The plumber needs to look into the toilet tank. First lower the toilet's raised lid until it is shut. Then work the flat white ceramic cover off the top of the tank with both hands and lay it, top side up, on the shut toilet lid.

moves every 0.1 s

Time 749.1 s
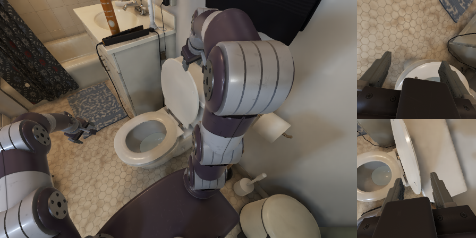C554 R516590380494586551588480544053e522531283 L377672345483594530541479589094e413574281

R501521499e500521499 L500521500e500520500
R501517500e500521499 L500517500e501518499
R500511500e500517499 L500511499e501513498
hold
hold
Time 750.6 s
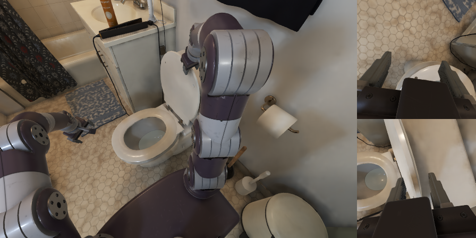C554 R516602389494586551588480544046e522533294 L377670345483594530541479589094e413573281

R488507495503499497496
R485502490503499497500
R484501489503499497495
R483501488503499497500
R482501487502499497496
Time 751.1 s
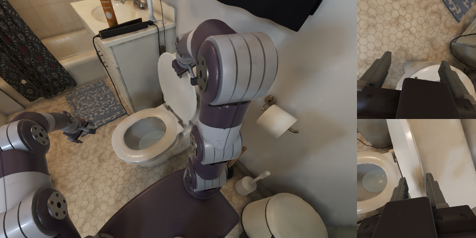C554 R507603384499583556585471543033e520532289 L377670345483594530541479589094e413573281

R480501486502499496500
R478502484503498496500
R474504481503497496500
R469507478503497495496
R464510474503496495500
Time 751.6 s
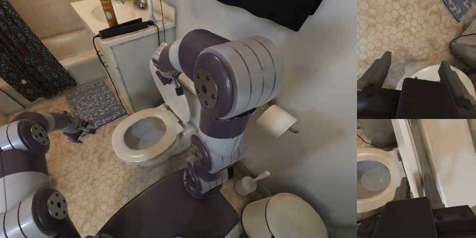C554 R495604376504579561581462544029e520531284 L377670345483594530541479589094e413573281

R461513472503495495500
R460517471502495494500
R460520471502495494500
R461524472501494494500
R461527472501494495500
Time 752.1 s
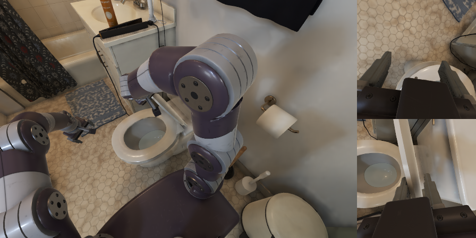C554 R472614359507575566571449549029e514532285 L377670345483594530541479589094e413573281

R463529474500494495500
R465532475499494495503
R466536476498495494500
R467538477498495494503
R470541479497494495500
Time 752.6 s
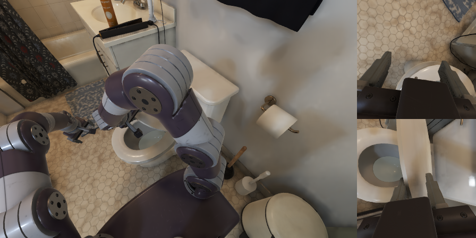C554 R453631346508574566560443557036e494538290 L377671345483594530541479589094e413573281

R472542480497494495504
R474544482496495494500
R476547483495495494506
R479548485495495495500
R481550487495495495507
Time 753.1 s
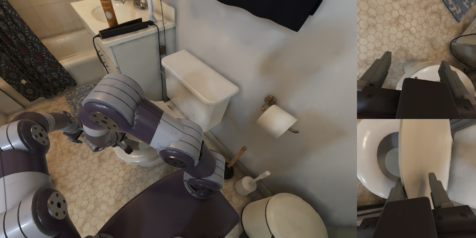C554 R439655338510578562548442566054e472552292 L377671345483594530541479589094e413573281

R484552489494496494500
R487552491493496494508
R490550494493497495500
R493546497494498496505
R496541499494498496500
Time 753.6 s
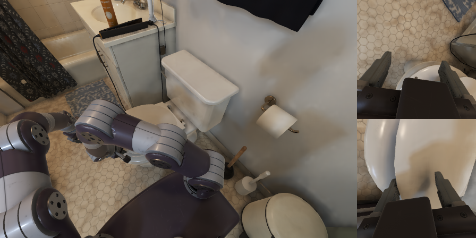C554 R433681334515583554538445574069e457572294 L377671345483594530541479589094e413573281

R498533500495499496500
R500525501497500497500
R501518501500500497500
R501512501
R501509501501500498500
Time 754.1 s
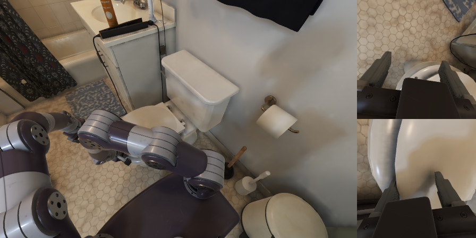C554 R432692333519583552534445576069e452582295 L377671345483594530541479589094e413573281

R501505500
R501502498
R500502497
R500502496
R499502495
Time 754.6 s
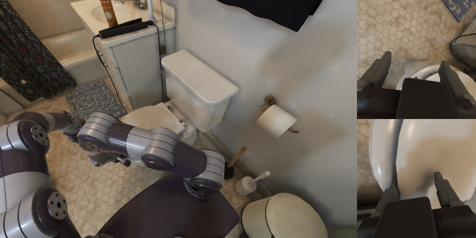C554 R432692332520583553533444576066e451584295 L377671345483594530541479589094e413573281

R499502495 L501500500
R499502494
R499502495
R499502494
R498502494
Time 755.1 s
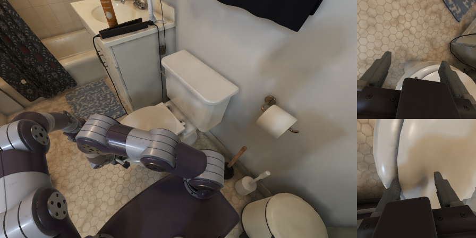C554 R431692330520582553533443575066e450584293 L377670345483594530541479589094e413573281

R498502494
R498503495
R499503496 L500501499
R499502495
R498502494
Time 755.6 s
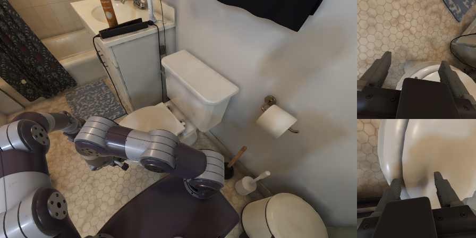C554 R430692328520583553533444576066e450584292 L377671345483594530541479589094e413573281

R497501493
R497498492
R497495490
R496491489
R496488490
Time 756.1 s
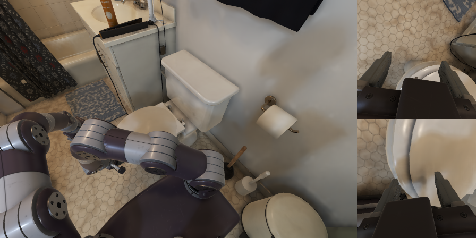C554 R428690324520583552534444576068e450582288 L377671345483594530541479589094e413573281

R498492494
R500498498
hold
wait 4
R500501501
hold
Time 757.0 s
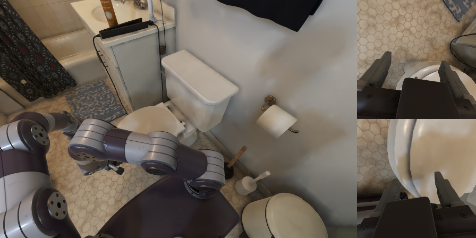C554 R427688322520583552534444576068e450581287 L377671345483594530541479589094e413573281

hold
hold
R502500500498503502500 L502500500499502500500
R503500501495505504500 L504500501498505500500
R503500502491508505500 L506500502497507501500
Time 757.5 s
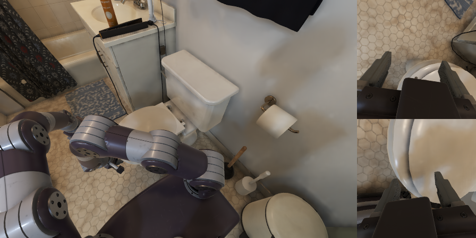C554 R428688323519586547540450577068e451579289 L378670345484594529545481587094e413573281

R503500501489510507500 L507500502497509502500
R503499500488511508500 L507499504498511503500
R503497499487512509500 L506497507500511504497
R503497499487512509500 L505497509501511504500
R502496499488512508500 L505497510501512505500
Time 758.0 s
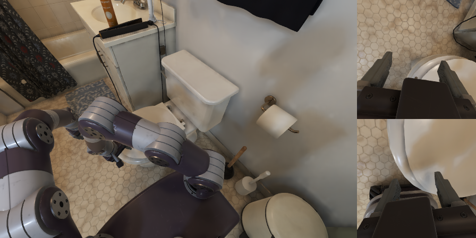C554 R430686322513597522562475574068e456573298 L381669348484594530563486577091e415573282

R502495500488513508500 L505496512502512505500
R503493501488514508497 L505495513503513506500
R505493503490515507500 L505494515504513508500
R507493506492516506500 L505494516504514509497
R510493510494517505500 L505493518505514509500
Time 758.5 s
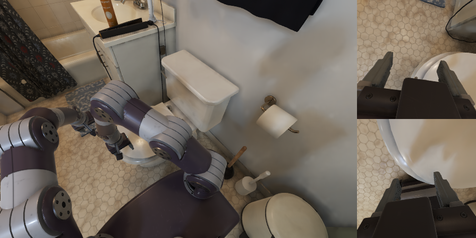C554 R432683324504600504580495559065e463567306 L384667355481590539580491560088e418573283

R512493515496517504500 L505492520507514510500
R511494520499518504500 L505490520508514511500
R508495523502518505500 L505489519507514511500
R504495525504517507500 L504488519507513511500
R499495526506515509500 L504488518508511511497
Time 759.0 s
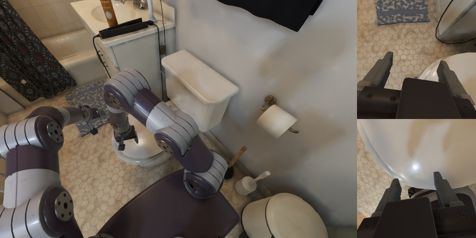C554 R436679335494600503595505530065e470564313 L386661366477580555593502537088e420573284

R496495526507514511500 L504488516508510511500
R494494527507514512497 L505488515507510511500
R492493527507513512500e504498503 L505488515507509511500e506506496
R491492527508512513500e505496506 L505487514507509511500e506507495
R492491527508512513500 L505487512507508511500e505503497
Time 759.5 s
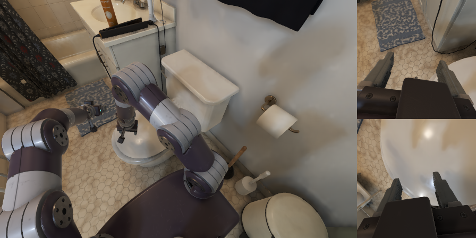C554 R432675351474594521596526505062e474562316 L388654375473565571596519519085e423575283

R492489528508512514500 L505487511507507511497
R492488527507511514500 L505489510506507510500
R493485527507511515500 L505488510506507511500
R494485526507511515500 L505488510506507511500
R496485525507511515500 L506487509506507512500
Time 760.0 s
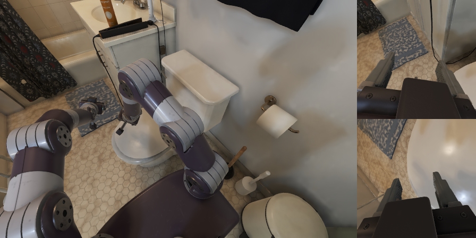C554 R428668365457581539586551490062e478561319 L391647381472551581593537509082e425575283

R497484524507511515500 L506487508505507512500
R499484523506511515500 L506488508505506512497
R502486521504512515500 L507489507505507514500
R506489519502513514497 L508490506504507515500
R511495515498514512500 L509493505502508516500
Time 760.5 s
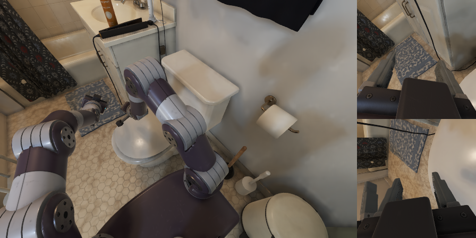C554 R429660376448565555565572477059e480561322 L394641385472537588581559501079e426576283

R515502512495514510500 L510496505500508517500
R520507512494515508500 L510501503498508516500
R524509512494517506500 L511505502496508515496
R527509514495518503500 L514506503496510514500
R529508516498519502500 L516506505497511513497
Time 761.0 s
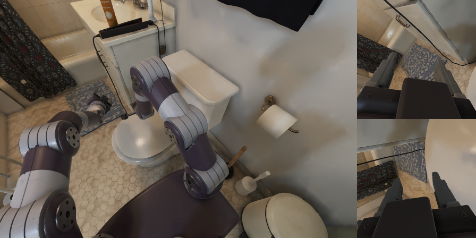C554 R441664384458566563545575452059e483563325 L401642387477534591560579485075e428577284

R531506518500520501500 L518505506498512511500
R531504518502519500500 L519504506498513510500
R532501518504519499500 L521502506499513509500
R532498518505519499497 L521501506501513508500
R532495518506519499500 L521499506502514507497
